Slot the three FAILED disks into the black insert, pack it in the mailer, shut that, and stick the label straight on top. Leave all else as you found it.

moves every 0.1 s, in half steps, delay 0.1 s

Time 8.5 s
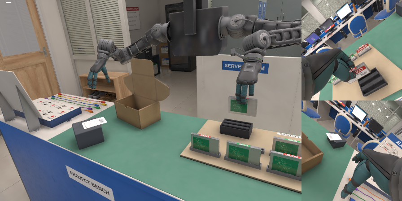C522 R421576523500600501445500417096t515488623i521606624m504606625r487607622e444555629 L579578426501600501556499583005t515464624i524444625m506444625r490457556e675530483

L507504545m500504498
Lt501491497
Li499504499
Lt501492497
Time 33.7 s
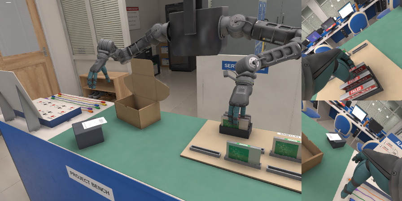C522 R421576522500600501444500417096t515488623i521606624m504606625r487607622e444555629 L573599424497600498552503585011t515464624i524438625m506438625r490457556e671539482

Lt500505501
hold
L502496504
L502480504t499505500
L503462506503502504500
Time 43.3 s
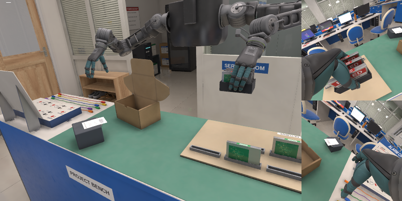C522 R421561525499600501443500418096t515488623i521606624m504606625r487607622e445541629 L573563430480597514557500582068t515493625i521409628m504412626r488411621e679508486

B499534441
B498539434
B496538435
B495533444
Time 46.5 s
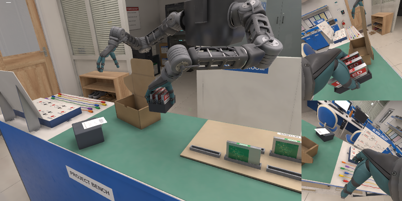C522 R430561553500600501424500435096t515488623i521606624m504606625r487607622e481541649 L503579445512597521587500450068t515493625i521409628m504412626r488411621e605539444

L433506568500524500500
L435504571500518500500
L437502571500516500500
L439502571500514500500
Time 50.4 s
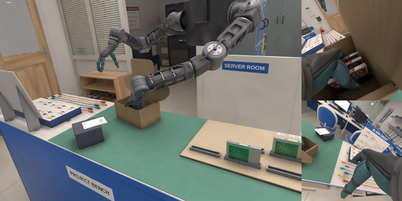C522 R430561553500600501424500435096t515488623i521606624m504606625r487607622e481540649 L475611484517597516566500425075t515497625i521406627m504409626r487408622e565543474

hold
hold
L502492498
L502478498i500501500
L500460498
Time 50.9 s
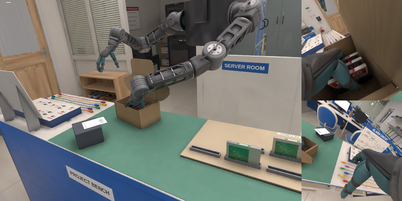C522 R430561553500600501424500435096t515488623i521606624m504606625r487607622e481540649 L475610484517597516566500425078t515498625i521404627m504407626r487406622e565543474

L500444500e516488470
L498430502t500504500i500498500m500496500r500497500
L500420498i500498499r500496500
L500412500500500500500t500504500i500500499r500497499
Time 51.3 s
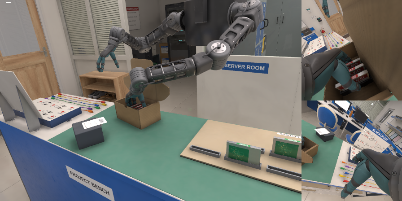C522 R430561553500600501424500435096t515488623i521606624m504606625r487607622e481541649 L475600484517597515566500425079t515499625i521404627m504406626r487406622e568541468

L500408500i500500499
L500428500i500499499m500499499
L500462500
hold
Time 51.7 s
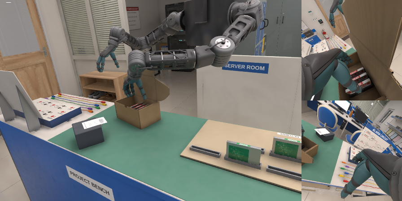C522 R430561553500600501424500435096t515488623i521606624m504606625r487607622e481541649 L475583484517597515566500425085t515503625i521404626m504403626r487403621e569537464

hold
hold
R528488471495500505500t500505501i500495501m500494500r500494500 L511482477498480504500t500496500i500505500m500506500r500506500
R557478443488498513500t500512501i500488501m500488500r500488500 L524464455493460507500t500490500i500511500m500512501r500512500
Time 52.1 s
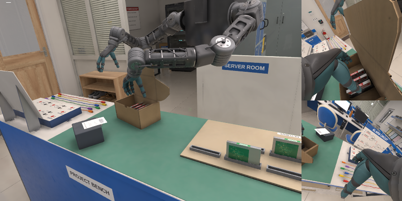C522 R430561553500600501424500435096t515488623i521606624m504606625r487607622e481541649 L476582484517597515566500425086t515503625i521403626m504402625r487403621e569537463

R578474425486498516500i500486501m500488500r500488500 L536454438493450509500i500511500m500512501r500513500e591504431
R580476425486498514500t500513500i500488500m500488500r500488500 L536454440493450509500t500491499i500511500m500512500r500512500
R573474428486498514500t500512500i500489500m500488500r500488500 L531454445493450509500t500491500i500511500m500512500r500512500
R569480430486496514500t500513500i500489500m500488500r500488500 L529454445493450509500t500491500i500511500m500513500r500512500
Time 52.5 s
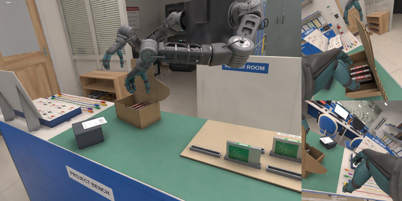C522 R443556540490599492425488435076t515501624i521591626m504593625r488593622e480545643 L481574473507599514586501448063t515493625i521415626m504415626r487416621e585538452

R560504441488498513500t500513500i500489500m500488500r500488500 L531454443493450511500t500490500i500512500m500511500r500510500
R546530455491498509500t500511500i500489500m500488500r500488500 L533456446493450511500t500490500i500506500r500505500
R527550475495498505500t500510500i500489500m500488500r500488500 L534460456493452509500t500498500i500502500m500502500r500503500
R511554491t500508500i500494500m500495500r500495500 L536466468495452509500t500494499i500506499m500504499
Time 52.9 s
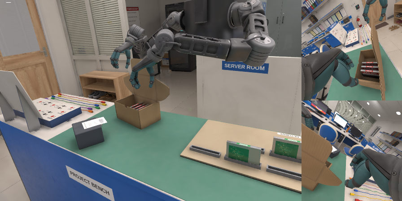C522 R455556528482597484428476435046t515516624i521577626m504578625r488578622e482552635 L486565462495599509598506481037t515481625i521429626m504429626r487429621e600536444

R500536498t500502500i500496500m500496500r500496500 L540470483493450509500t500496500i500502500m500501500
Rt500503500m500498500 L545476493493450509500t500492499i500505499m500503499
Rt500503499i500496499 L546482506493450509500t500498500i500498500m500499500
Rt500502500i500499500 L549488512493450509500
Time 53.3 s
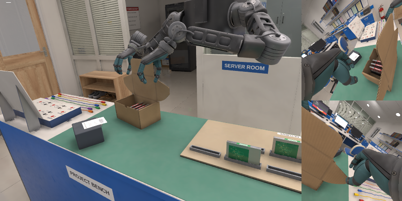C522 R456563526481597483428474435033t515522624i521570626m504570625r488571622e484555636 L494558457487599501598513514029t515476624i521432625m504432625r487430621e611535441

R500500502 L550490520493450509500
L549496524493450507500
L543510529493454507500
L532524532495460507500e490524513
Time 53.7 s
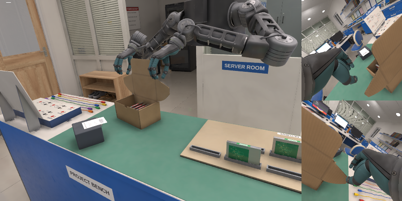C522 R456563526481597483428475435030t515524624i521569626m504570625r488570622e484555636 L504556460482598491587520546029t515475624i521431625m504431625r487430621e616538442

L520534535495468505500e484526514
L511536529498478504500
L504526519498488502500
hold
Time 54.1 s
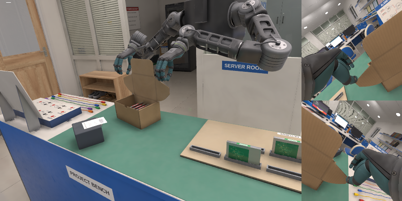C522 R456563526481597483428475435030t515524624i521569626m504570625r488570622e484555636 L509562466480597483573526563030t515475624i521430625m504431625r487430621e614543445

hold
hold
hold
R498512496t500505500i500494500m500495500r500495500 L500516496t500496500i500504500m500505500r500505500
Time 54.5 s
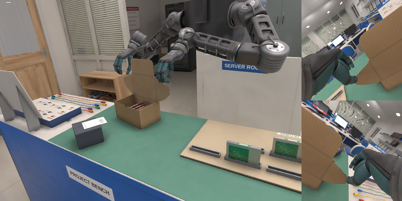C522 R456563526481597483428475435030t515524624i521569626m504570625r488570622e484555636 L509563467480596482572526565030t515475624i521430625m504431625r487430621e613544445

R499526494 L503532492
R501534494i500494500m500495500r500495500 L503544492t500496500i500504500m500505500r500505500
R502534498t500504500i500494500m500495500r500495500 L502542498t500496500i500504500m500505500r500505500
R500534500t500504500i500494500m500495500r500495500 L498542502t500496500i500504500m500505500r500505500
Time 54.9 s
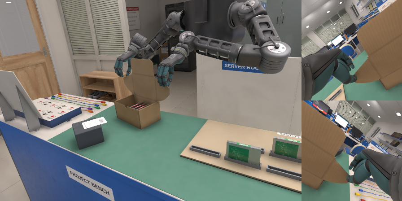C522 R456567525481597483428475435020t515529624i521563626m504565625r488565622e485556636 L510568466481597482572526565022t515472624i521434625m504436625r487435621e615546446

R498532500t500504500i500494500m500495500r500495500 L500540500i500504500m500505500r500505500
R500520500t500504500i500493500m500495500r500494500 L500526500t500496500i500505500m500505500r500505500
R500508498t500504500i500493500m500495500r500494500 Lt500496500i500504500m500505500r500505500
Rt500505500i500494499m500494500r500494500 Lt500496500i500505500m500505500r500505500
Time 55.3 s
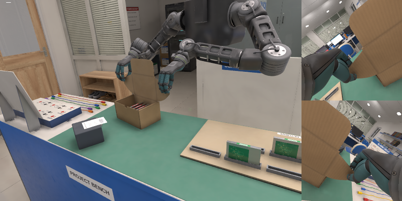C522 R456573526481597483428475435010t515533624i521556626m504559626r488559622e487557638 L510576466481597482572526565012t515468624i521439625m504442625r487441622e617548447

Rt500505500i500496499m500494500r500494500 L498500500500502500500t500496500i500505500m500505500r500505500
R496500498500494500500t500501499i500497499m500499499r500493500 L495500495500508500500t500495500i500505500m500505500r500505500
R491500493498484500500t500506498i500494498m500500499r500494500 L491500491500516500500t500495500i500505500
R485500488498474502500t501511496i499491497m500499498 L487500488500524502500t500498500i500502500m500501500r500505500e520478484
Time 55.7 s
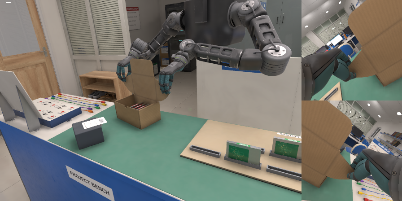C522 R456573525481597483429475434001t515536625i521552626m504553626r487551622e487557638 L509576466480597483573526563003t515464625i521445625m504447626r487447622e618548447

R484500484496468503500t502515495i499490496m500497498 L484502486498532504500t500493497i500502498m501502498
R484500482493464505500m500498499 L480502485497536506500t501488495i500505497m501504497
R485498478491462505500i499490496m500498499 L475500487497538508500t502485494i500506497m501505497
R485498474494460503500 L473498489497540508500t502487495
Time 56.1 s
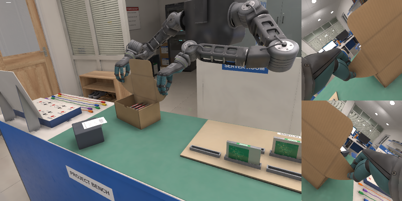C522 R453574522484596477445472421000t515537624i522551626m504552624r487547622e485553641 L506576464475596486584528547000t515462624i521447624m504448625r487452622e622544444

R488498470494460503500 L469498490497540508500m500505498
R491498471492460503500e476470495 L468498494497540508500
R493500471490460503500 L468500498499540508500
R495500471490460503500 L469502502501540510500
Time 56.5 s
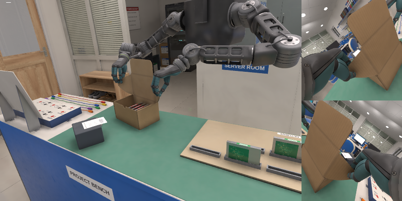C522 R451574516489594469469467411000t514537624i522550625m504553624r487547622e481548641 L500576462468594492592533522000t515462624i521448624m504447626r487452622e625539442

R498500469490460501500 L469502504501540510500
R502500470490460501500 L471502509501542510500
R504500470488462501500 L471502511501540510500t504487496i499504499m500507496e470450482
R505500474490468501500t504514495m501495498 L474502511503534508500e468442482
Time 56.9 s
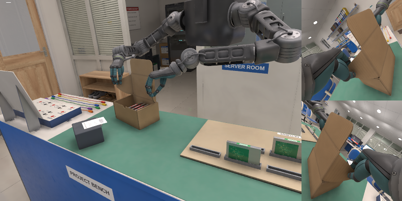C522 R450574510498592461495461408000t514537624i522550625m504554625r487547622e477545637 L494576462461592502592539495000t514462624i521448624m504446626r487452622e623534440

R506500481492472499500 L481504510503526506500
R506500483494476499500 L483504508503522504500e472474495
R506502481494474497500 L481506508504524502500m501509495e475506503
R507504477495472495500 L477506509504528502500e472536513
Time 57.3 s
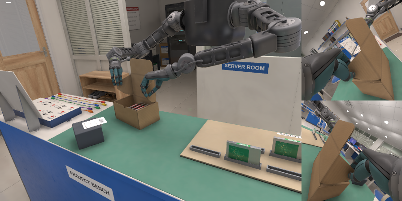C522 R452574505507590457513457411001t514536624i522550625m505554625r487547622e477548630 L489576464458590511587544477000t513462624i520448625m503445626r487452622e617524437

R507506475495468493500 L474508511508532503500
R505510474495470493500 L474512511512532503500
R503514474495474491500 L477516509514528500500
R499518476499480490500t506515495i498492497m500493496 L477520505515522496500t506487496i500503499m501511495
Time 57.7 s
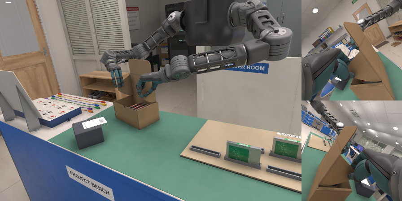C522 R453575501519588457530453417002t514536624i522550625m505555626r487547622e476551618 L485577466460589524580546462000t513462624i520448625m503445627r487452622e611533441

R496520479503484488500 L480522502515516492500
R490524483507490489500 L484526496515508490500
R485526488507494491500 L489530491515504492500t507487496m502510495
R483528492507496491500 L494530487515504492500
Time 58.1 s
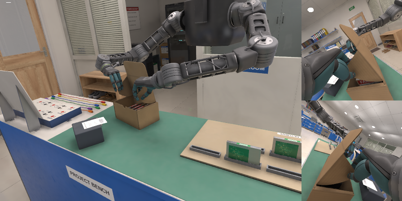C522 R453579497531588463536453419003t515536624i520552626m505555626r487547622e475550606 L481581466468587537578546457001t513462624i520448625m503444627r487452622e601538445

R484526496505498491500 L497528488515502494500i500504498m501511494
R486524500505500493500 L503526488515500496500t505488496i500506498m500513493
R489520505503500494500 L507522489510498497500
R491512507t502514496i500488496 L509516491
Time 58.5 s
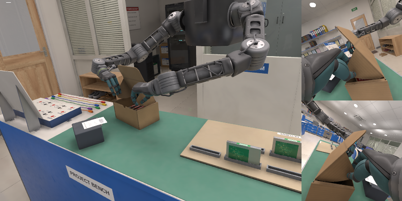C522 R450583495537587468535455418003t517536624i520553626m505555626r487547622e475548599 L480585464473585545579546460002t516462624i521446625m503445627r487452622e596541448

R495508507 Lm502510494
hold
Rt500515495i498486495m500495497
L508508503t502488496
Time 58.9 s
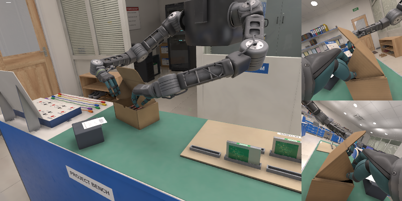C522 R448584496538587469535456418004t518535625i522555627m505554625r487547622e475548597 L480586462474585547580546461003t517462624i521444626m504446627r487452622e596541448

hold
Lt501489497i499508497
Rt499515495 L506508503504500502500t501491498i499507498m500508495
Lt501493498i500506498
Lt501494498i500505498m500507496
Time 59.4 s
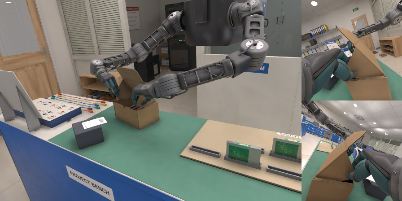C522 R448584496538587469535456418004t518535624i521554627m505554625r487547622e475548597 L480586462474584547580546461003t517463624i521443626m505446626r487452622e596541448

R502504504498502500500t498514496m500494497
Lt500495499i499505499
Lm500506496
Lm500506497
Rt499508498i500493498m500497499 Lt500495499
R500506504498502500500t500501500i500499500m500499500 Li500506498
R499506506498504500500t500498500i500502500m500502500r500502500
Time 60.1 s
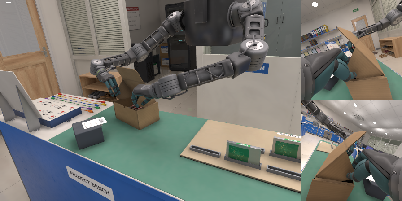C522 R448584496538587469535456417005t517535625i521555627m504554625r487547622e475548598 L480586462474584547579547461004t516463624i521442626m504446626r487452622e596541448

R499504506t500496500i499506501m500504500r500505500
R501502506500506500500t499492499i500511498m500509500r500514500
R499500506500506502500t499479499i500525498m500515500r499530501
R499498506500506502500t499470499i500533496m500527500r500531500
